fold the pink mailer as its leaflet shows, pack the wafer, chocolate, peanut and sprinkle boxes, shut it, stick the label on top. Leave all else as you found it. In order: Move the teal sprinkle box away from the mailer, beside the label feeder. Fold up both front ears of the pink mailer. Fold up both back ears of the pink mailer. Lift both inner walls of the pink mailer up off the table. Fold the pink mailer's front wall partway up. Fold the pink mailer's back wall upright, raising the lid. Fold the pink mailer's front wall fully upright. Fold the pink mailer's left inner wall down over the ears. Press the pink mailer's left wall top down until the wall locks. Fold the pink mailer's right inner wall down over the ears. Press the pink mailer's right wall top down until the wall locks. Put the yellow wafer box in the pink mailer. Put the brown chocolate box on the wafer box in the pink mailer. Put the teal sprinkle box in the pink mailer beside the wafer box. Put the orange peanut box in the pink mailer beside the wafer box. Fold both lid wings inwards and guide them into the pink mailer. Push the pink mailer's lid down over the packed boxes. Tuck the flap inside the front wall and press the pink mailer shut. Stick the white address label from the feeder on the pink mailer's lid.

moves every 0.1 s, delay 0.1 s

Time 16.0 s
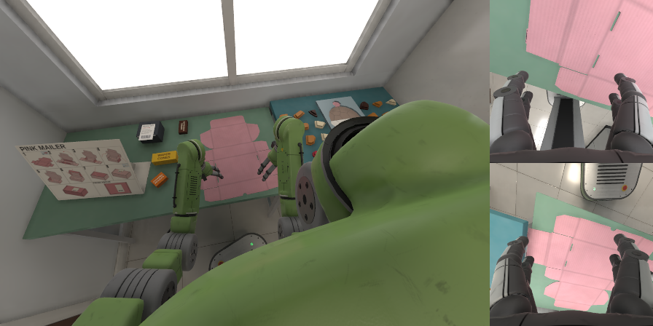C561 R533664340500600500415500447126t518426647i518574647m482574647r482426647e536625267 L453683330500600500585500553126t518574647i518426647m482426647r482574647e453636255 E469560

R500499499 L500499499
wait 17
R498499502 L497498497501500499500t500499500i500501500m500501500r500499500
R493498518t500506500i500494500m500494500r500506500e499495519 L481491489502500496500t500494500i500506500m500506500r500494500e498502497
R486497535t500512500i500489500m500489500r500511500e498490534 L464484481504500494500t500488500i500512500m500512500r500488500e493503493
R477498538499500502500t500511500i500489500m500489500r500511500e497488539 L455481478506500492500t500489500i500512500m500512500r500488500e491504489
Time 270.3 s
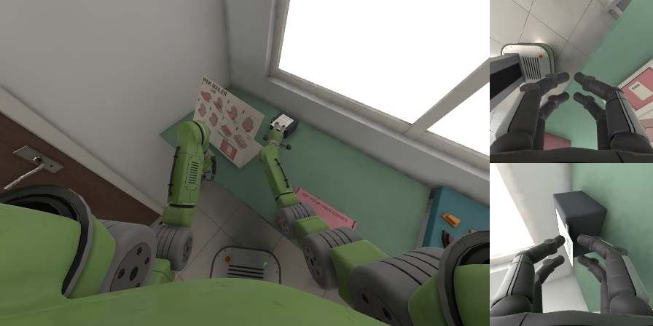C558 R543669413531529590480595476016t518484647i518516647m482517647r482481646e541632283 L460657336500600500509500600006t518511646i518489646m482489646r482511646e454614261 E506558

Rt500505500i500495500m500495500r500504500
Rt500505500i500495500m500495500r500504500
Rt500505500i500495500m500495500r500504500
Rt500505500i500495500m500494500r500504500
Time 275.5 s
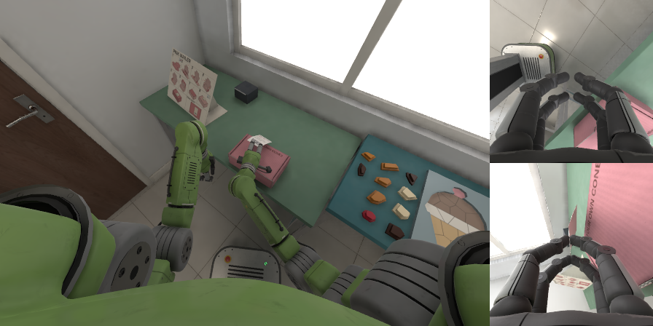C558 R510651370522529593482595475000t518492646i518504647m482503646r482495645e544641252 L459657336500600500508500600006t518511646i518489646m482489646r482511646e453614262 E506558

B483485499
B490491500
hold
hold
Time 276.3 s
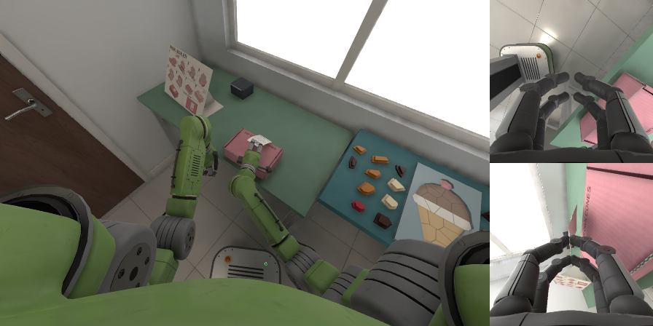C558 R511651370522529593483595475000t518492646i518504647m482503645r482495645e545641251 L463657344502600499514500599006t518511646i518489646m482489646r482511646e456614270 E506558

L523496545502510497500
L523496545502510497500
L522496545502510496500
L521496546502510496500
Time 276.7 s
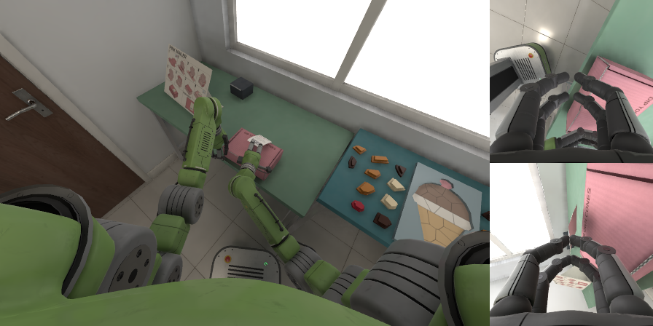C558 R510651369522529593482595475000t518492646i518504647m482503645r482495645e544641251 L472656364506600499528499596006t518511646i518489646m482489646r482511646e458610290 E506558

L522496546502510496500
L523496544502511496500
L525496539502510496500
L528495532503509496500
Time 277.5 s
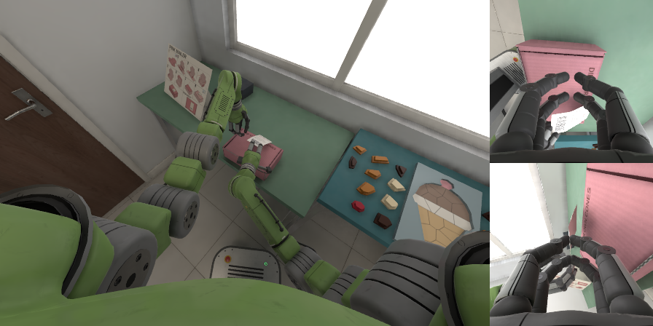C558 R511651369522529593482595475000t518492646i518504647m482503646r482494645e544641250 L495653394515599498553494585006t518511646i518489646m482489646r482511646e469592319 E506558

L546490482501502499500
L543491482
L527494489
hold
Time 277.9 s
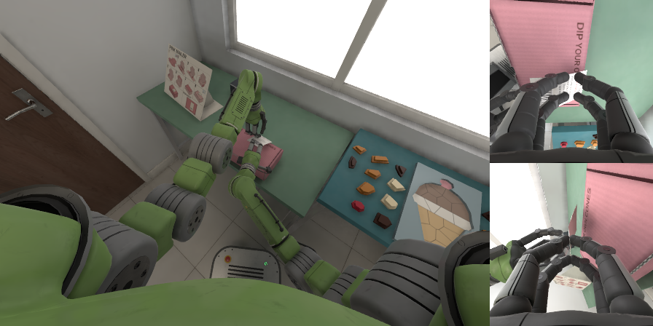C558 R510651369522529593482595475000t518492646i518504647m482502645r482495645e544641251 L514649389516599499555492583006t518511646i518489646m482489646r482511646e477592317 E506558

hold
L498499499
hold
hold
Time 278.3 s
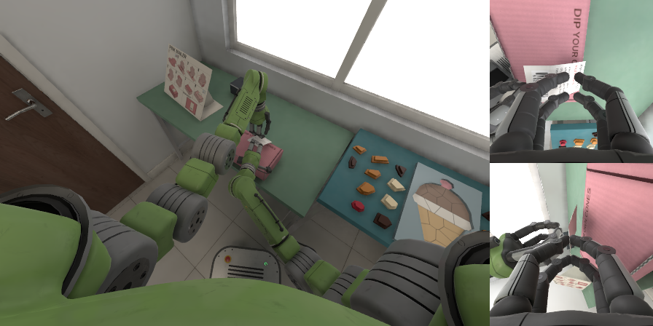C558 R511651369522529593482595475000t518492646i518504647m482502645r482495645e544641250 L516649388516599499555492583006t518511646i518489646m482489646r482511646e479592316 E506558

R500499498
hold
L499499499
hold
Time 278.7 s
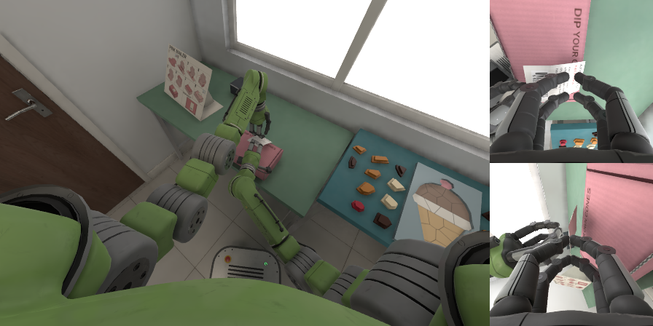C558 R510651369522529593482595475000t518492646i518504647m482503645r482494645e544641250 L516649388516599499555492583006t518511646i518489646m482489646r482511646e478592316 E506558

hold
hold
hold
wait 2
R498502495500497500500 L500502497501501502500
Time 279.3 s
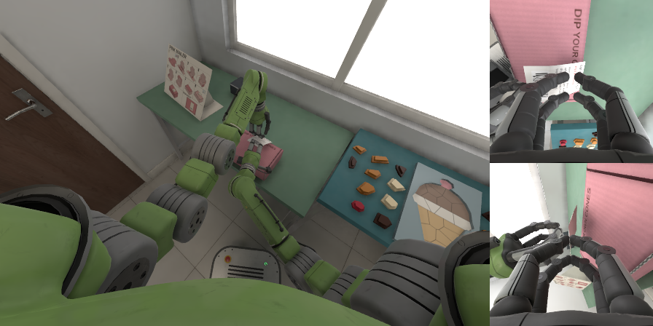C558 R510651369522529593482595475000t518492646i518504647m482503645r482494646e544641250 L516649388516599499555492583006t518511646i518489646m482489646r482511646e478592316 E506558

R496504490500494500500 L500506495501501505500
R496504489500494500500 L501507493501501507500
R497505490500495500500 L502507493501501507500
R498507494500497500500 L502508494500501506500
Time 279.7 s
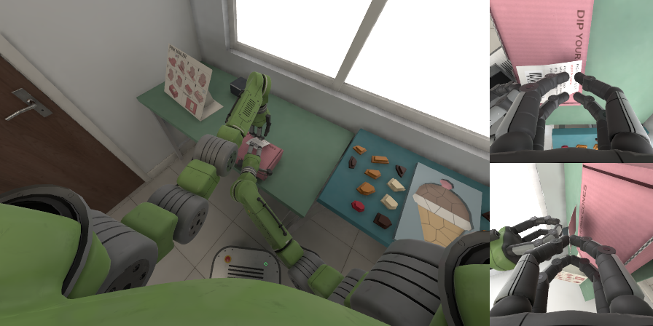C558 R509653366516529594484595473000t518492646i518504647m482503645r482494646e547641247 L516651387510599500557494582006t518511646i518489646m482489646r482511646e480593315 E506558

R499508497500498500500 L501509495500500506500
R499507499 L500512496501500505500
R499504499 L499514496
L499517496500500501500
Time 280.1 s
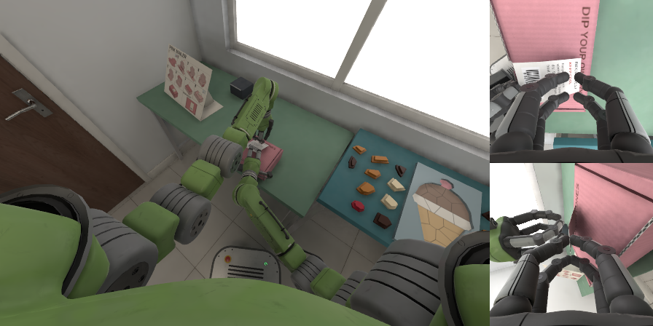C558 R508656365513529595485595473000t518492646i518504647m482502645r482494646e548642245 L517655385501600500558499582006t518511646i518489646m482489646r482511646e483593315 E506558

L499518497
R500500499 L499515498
L499512499
L499508499
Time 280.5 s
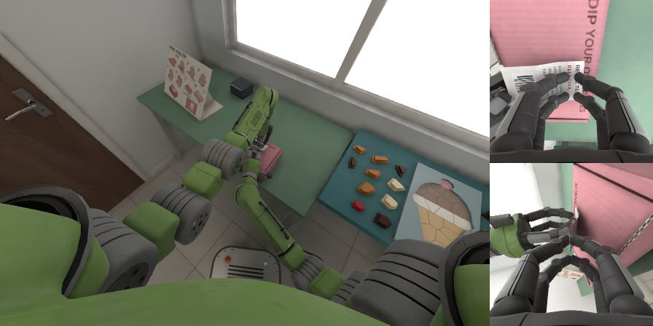C558 R508657365513529595485595473000t518492646i518504647m482502645r482494646e548642245 L516663384500600500558500582006t518511646i518489646m482489646r482511646e483596314 E506558

L500505499
L499504498
Lt500501501i500500501r500501501
Lm500499501
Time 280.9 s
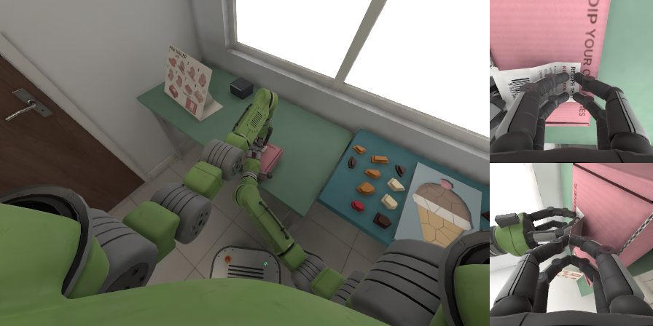C558 R508657365513529595485595473000t518492646i518504647m482502645r482494646e548642245 L517665385501600501558499582005t518510646i518489646m482489646r482510646e483597315 E506558

hold
Lt500502501
Lr500502501
Rt500508496i500487493m500489495r500511495 Lt500505501i500496500m500496500r500505501
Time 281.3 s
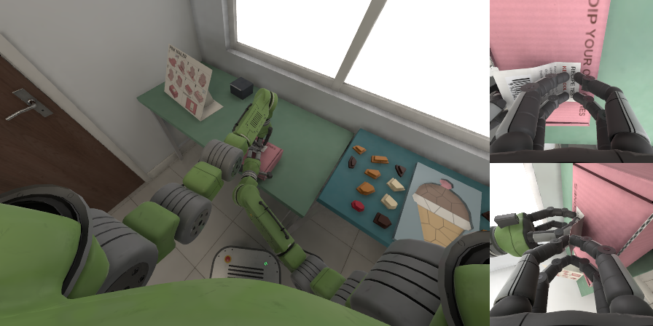C558 R508657365513529595485595473000t518492646i518504647m482502645r482494646e548642246 L517665385501600501558499582005t518510646i518489647m482489647r482510646e483597315 E506558

Rt500503499i500495498m500496499r500504499 Lt500512501i500490500m500490500r500511501
Rt500499500i500501500m500501500r500499500 Lt500513501i500488500m500488500r500513501
Rt500499500m500501500r500499500 Lt500514502i500489501m500489501r500514502
Rt500498500i500502500m500503500r500498500 Li500491501m500491501r500512502
Rt500498500i500503500m500504500r500497500 Lr500508501
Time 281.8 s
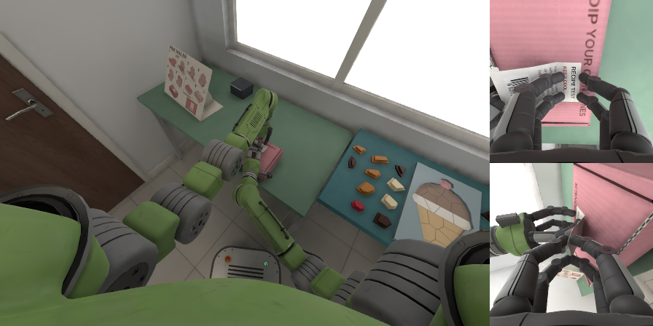C558 R508657365513529595485595473000t518490647i518504647m482503645r482494646e549642246 L517665385501600501558499582023t518519646i518480646m482480646r482518646e483597315 E506558

Rt500495499i500508500m500508500r500494500 Lt500498500i500504499m500505499r500496499
Rt500492499i500514499m500511500r500490500 Lt500489497i500517495m500517495r500483495
Rt500494500i500515500m500510501r500492501 Lt500480492i500529488m500529488r500471488
Rt500498500i500513500 Lt500478490i500530485m500530485r500470485
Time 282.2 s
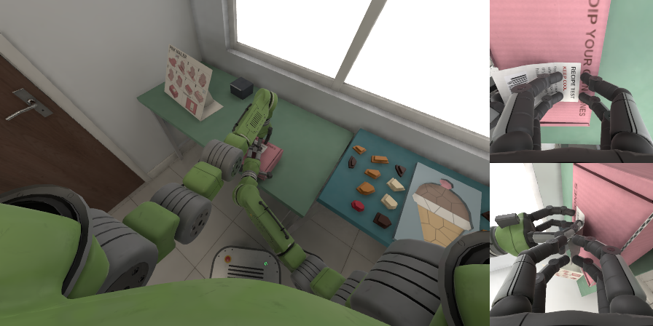C558 R508657365513529595485595473010t518485646i518511646m482510646r482488646e548642246 L517665385501600501558499582022t518520646i518482645m482482645r482517645e483597315 E506558

Ri500508500 Lt500508503i500489504m500489504r500512504
Lt500512505r500514506
R499499498i500501500m500501500 Lt500511505m500487505
R496500494i500498500 L500500498t500509504i500491504m500492503r500508503
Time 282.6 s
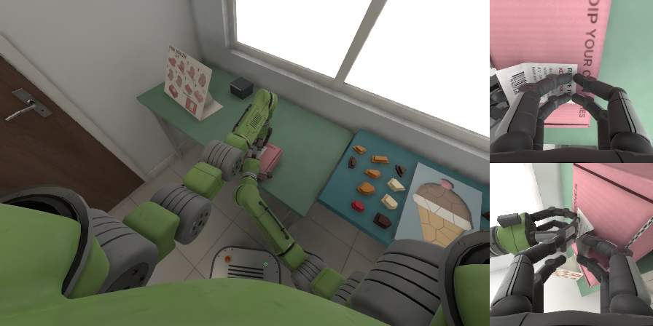C558 R508657365513529595485595473025t518483646i518524646m482516646r482483647e549642245 L516665385501600500558499582008t518513644i518489644m482488644r482512644e483597314 E506558

R492500489i500496500 L500499499i500495502m500495502r500506502
R489500484i500494500 L499492498t500506502r500506501
R488500479i500495500 L498485496t500505501i500497501m500499500
R492498475499500501500i500496500 L493487490t500500499i500500499m500501500r500501500
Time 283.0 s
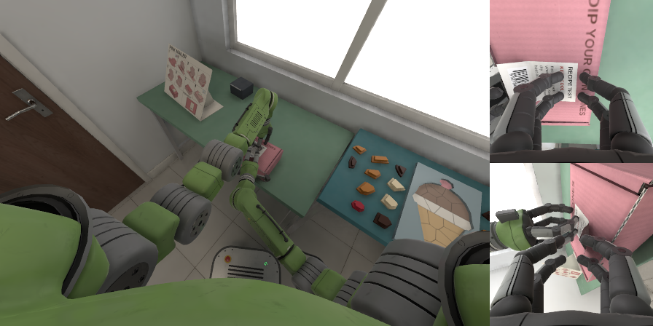C558 R505657360513529595485595473022t518483646i518521646m482517646r482483647e549642244 L516664384500600500558500582025t518521647i518480647m482480647r482520647e483597314 E506558

R499495471498500502500 L488493483t500498499i500501500r500498500
R509491468496500502500 L485499479
R516489465494500503500 L485501479t500498500i500501500
R520489464493500504500 L488503483
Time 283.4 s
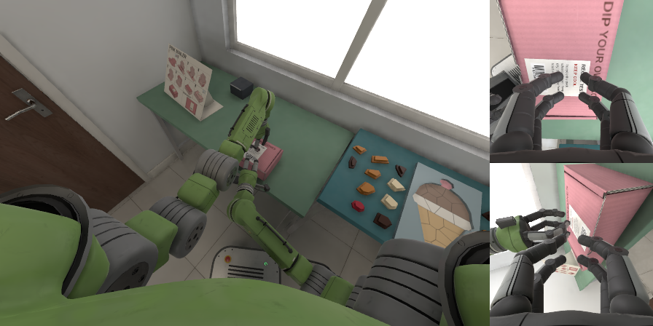C558 R506655348512533594483594469019t518483646i518518646m482517646r482483647e555641238 L512660378501600501558499582024t518520647i518480647m482481647r482520647e480602308 E506558

R520489466494501504500 L491505488
R517491473495501503500 L495508493
R512494480496500502500 L498509497
R506496489 L499509499
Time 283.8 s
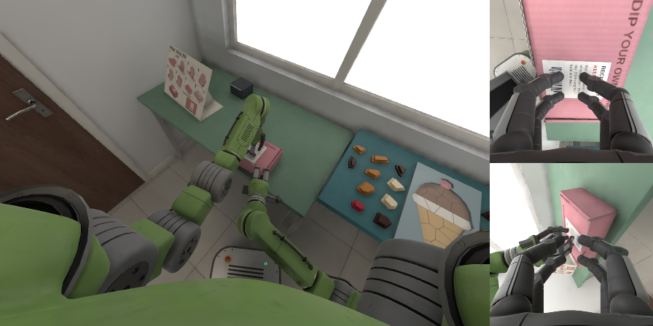C558 R514651334510542590478589461019t518483646i518518646m482517646r482483647e566638230 L508663373501600500558499582023t518519647i518481647m482481647r482519647e476607303 E506558

L499507499
L499504499
Lr500501500
Lt500501500
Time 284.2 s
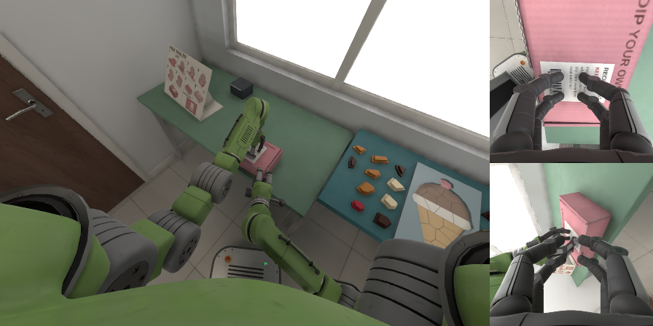C558 R516650332510544589477588459019t518483646i518518646m482517646r482483647e568637229 L508665373501600501558499582022t518518646i518481647m482481647r482518646e476608303 E506558

hold
Lr500502501
Lt500502501
Lm500500499
hold
R499500500
hold
Lm500500501r500503501
Lt500503501
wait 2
Rt500494500i500506500m500506500r500494500e500501500 L498489499t500509501i500495500m500494500r500509501e500491501
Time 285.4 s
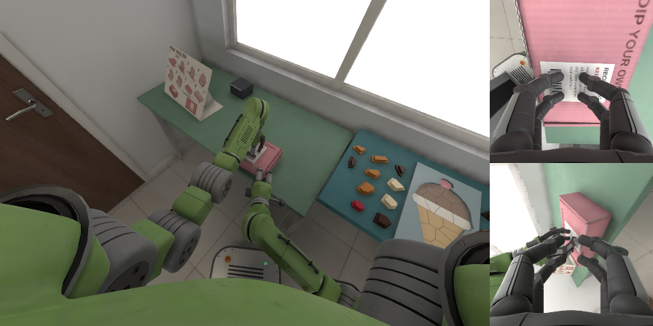C558 R515650332510544589477588459019t518483646i518518646m482517646r482483647e568637229 L508665373501600501558499582022t518519646i518481647m482481647r482519646e476608303 E506558

Rt500488500i500511500m500512500r500488500 L496476501t500517501i500489500m500487500r500517501
Rt500484500i500516500m500517500r500484500 L488471507t500517500i500484500m500483500r500517500
Rt500485500i500516500m500516500r500484500 L478476512t500511499i500486500m500486500
L467481518r500506499
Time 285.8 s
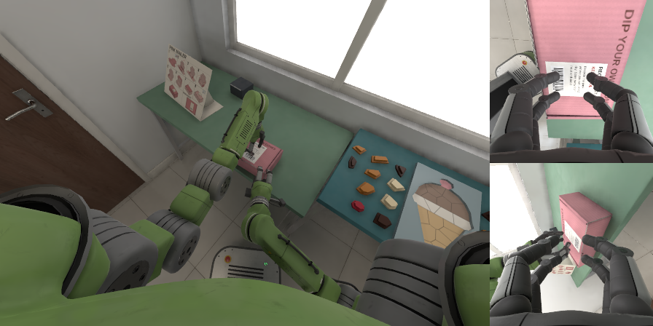C558 R515650332510544589477588459039t518472646i518527646m482527647r482473647e568638228 L506657374501600500558500582046t518533647i518472647m482471647r482532647e475603303 E506558

L461485522
L458486525i500498500
L460487524
L469489518
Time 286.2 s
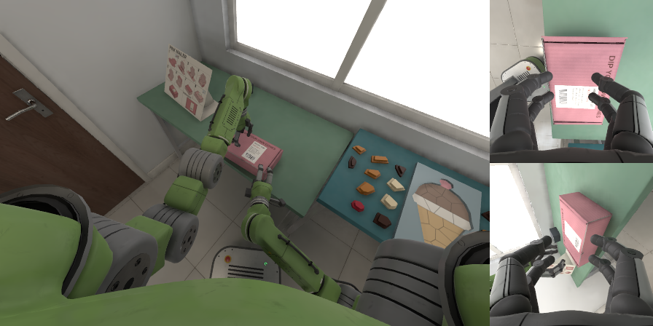C558 R516650332510544589477588459058t518463646i518537646m482537646r482463647e568638229 L490650384501600500558500582059t518538646i518463647m482463647r482538646e469597310 E506558

L480492511
L490495504
L497498500
hold
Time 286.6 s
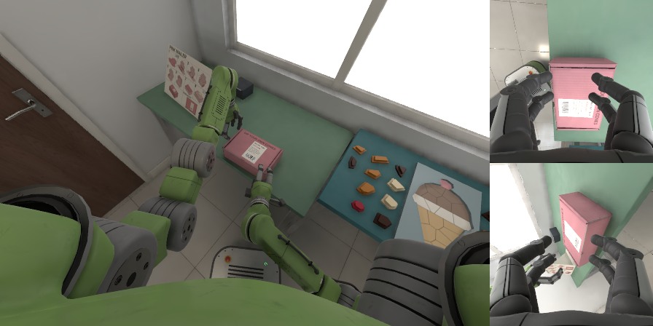C558 R516650332510544589477588459059t518463646i518538646m482537646r482463647e568638228 L480647389501600500558500582059t518538646i518463647m482463647r482538646e465593314 E506558

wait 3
L500499499
hold
hold
L514504493t500497500i500503500m500503500r500497500
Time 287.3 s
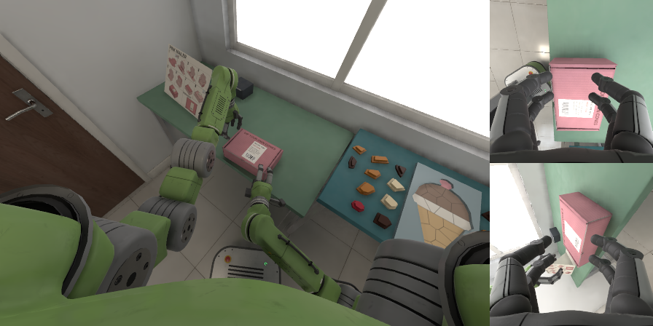C558 R516650332510544589477588459059t518463646i518538646m482537646r482463647e568638228 L480647389500600500558500582059t518538646i518463647m482463647r482538646e465594314 E506558

L527509488t500492500i500508500m500509500r500492500
L532511486t500488500i500512500m500512500r500488500
L533511486t500488500i500512500m500512500r500488500
L533511486t500488500i500512500m500513500r500488500
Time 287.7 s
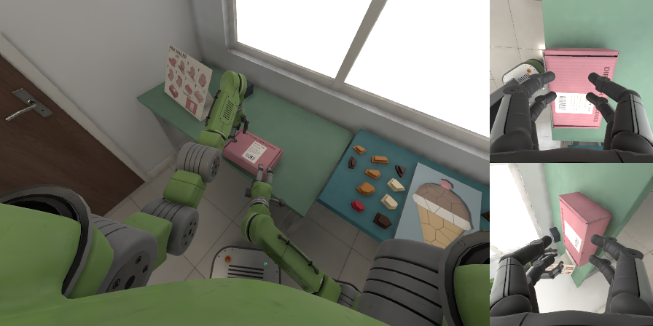C558 R516650332510544589477588459059t518463646i518538646m482537646r482463647e568638228 L489650386500600500558500582046t518531647i518469647m482469647r482532647e469596311 E506558

L532511486500499500500t500497500i500505499m500505499r500496499
L531511486t500489496i500518494m500518493r500483494
L530511487t500497500i500504500m500503500r500497500
L524514490t500494499i500508498m500509498r500492499
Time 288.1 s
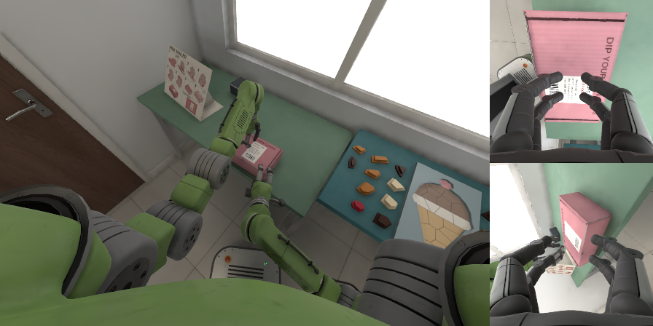C558 R515650332510544589477588459059t518463646i518538646m482537646r482463647e568638228 L504655380500600500557500582023t518521646i518481645m482482645r482520645e476600309 E506558

L517515493t500487496i500517493m500518493r500483494
L508514496t500500501i500501500m500501500r500499500
L502511499t500505502i500492503m500491503r500506503
L499506500
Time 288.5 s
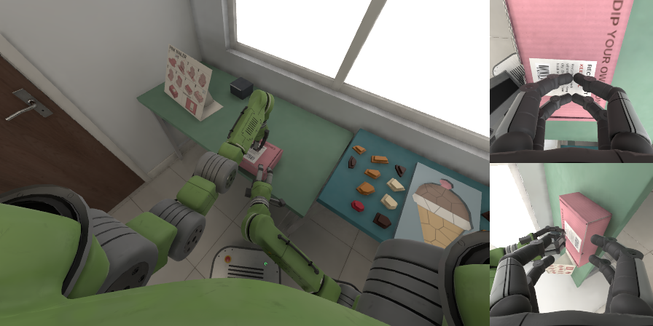C558 R515650332510544589477588459059t518463646i518538646m482537646r482463647e568638229 L512662378500600500557500582000t518510643i518495641m482495642r482508642e479602308 E506558

hold
L499500499i500497501m500497501
L499502499r500501500
L500504500
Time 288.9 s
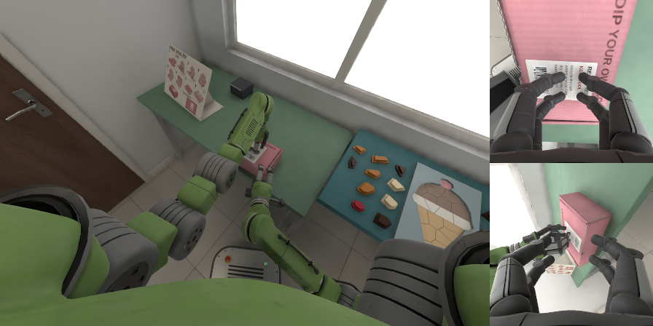C558 R515650332510544589477588459059t518463646i518538646m482537646r482463647e568638228 L512664378500600500557500582019t518518646i518483646m482482646r482517647e480603308 E506558

L500504501
L502503502
L503503503r500502501
L504503505t500502501
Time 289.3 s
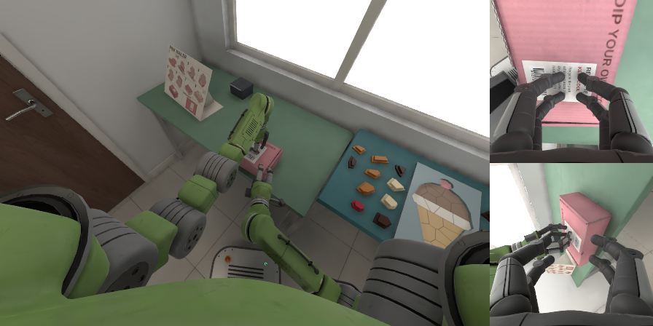C558 R515650332510544589477588459059t518463646i518538646m482537646r482463647e568638229 L513665379500600500557500582018t518517646i518482646m482482647r482516646e480603309 E506558

L503503505r500503501
L502503503m500501500
Lt500503502r500504502
hold
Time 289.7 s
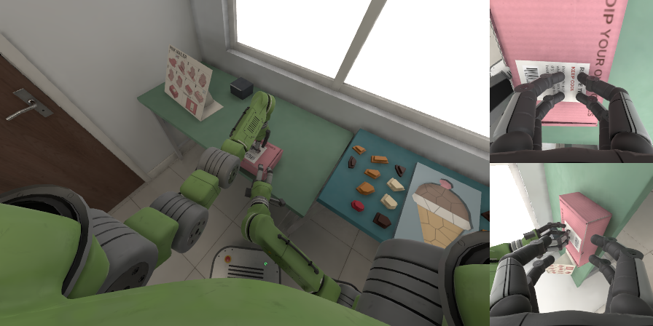C558 R516650332510544589477588459059t518463646i518538646m482537646r482463647e568638229 L514665381500600500557500582018t518516646i518482646m482481647r482516646e481601312 E506558

Lt500504502r500505502
Lt500505502
Lr500506502
L499501499t500508502i500498500m500498500r500508502
L499490499t500515501i500492500m500492500r500515501
L497478499t500522500i500487500m500487500r500522500
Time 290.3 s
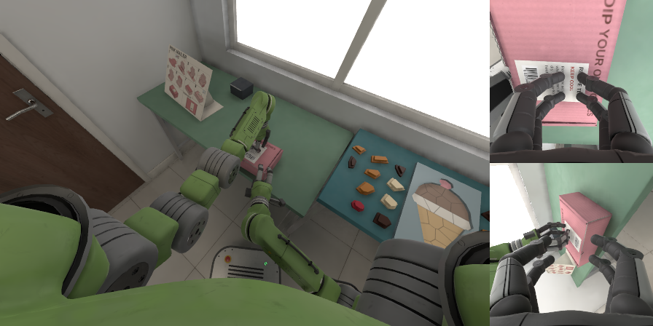C558 R516650332510544589477588459059t518463646i518538646m482537646r482463647e568638229 L514665381500600500557499582019t518517647i518482646m482482647r482517647e481601311 E506558

L489473502t500517499i500483500m500483500
L479475504t500512499i500483500m500483500r500513499
L468480507
L460484509t500502500r500503500
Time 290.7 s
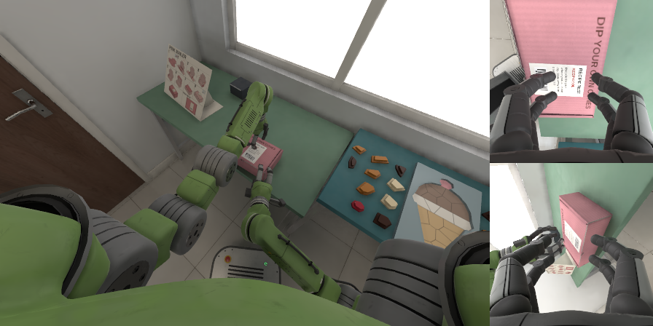C558 R515650332510544589477588459059t518463646i518538646m482537646r482463647e568638228 L509655382500600500557500582058t518539647i518466647m482466647r482538647e478598311 E506558

L457486511
L456487511500500501500
L457486511
Re499501500 L459486510e482487507
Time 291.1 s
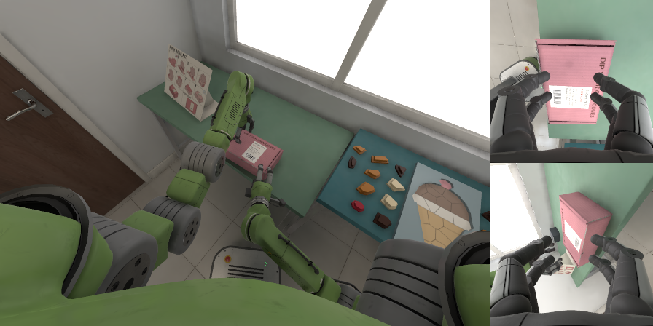C558 R516650332510544589477588459059t518463646i518538646m482537646r482463647e568638228 L491649386500600500557500582066t518541647i518459647m482459647r482541647e470595312 E506558

L471490507
L484494503
L493497501
hold
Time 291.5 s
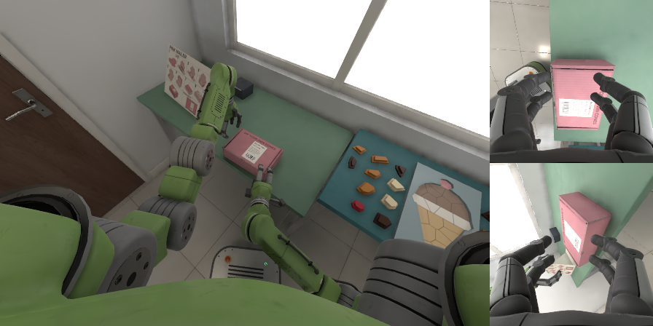C558 R516651332510544589477588459059t518463646i518538646m482537646r482463647e569638228 L478645390500600500557500582066t518541647i518459647m482459647r482541647e465592314 E506558

hold
hold
hold
hold
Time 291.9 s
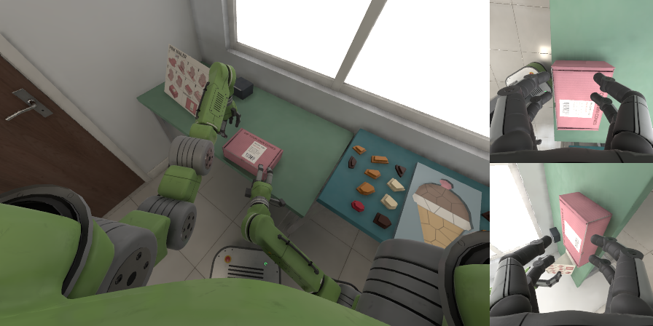C558 R515650332510544589477588459059t518463646i518538646m482537646r482463647e568638228 L478644390500600500557500582066t518541647i518459647m482459647r482541647e464592314 E506558

hold
hold
hold
hold
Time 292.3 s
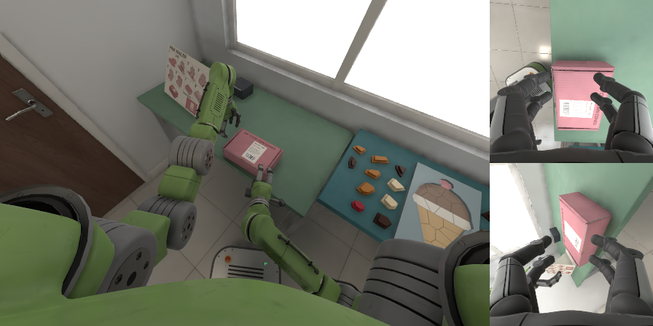C558 R516650332510544589477588459059t518463646i518538646m482537646r482463647e568638228 L478645390500600500557500582066t518541647i518459647m482459647r482541647e464592314 E506558

hold
hold
hold
hold
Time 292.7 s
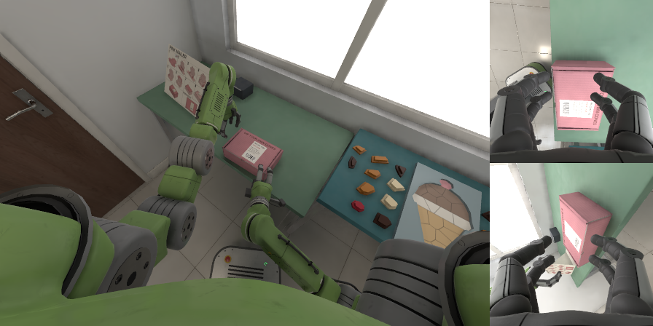C558 R516650332510544589477588459059t518463646i518538646m482537646r482463647e568638228 L478645390500600500557500582066t518541647i518459647m482459647r482541647e464592314 E506558

done
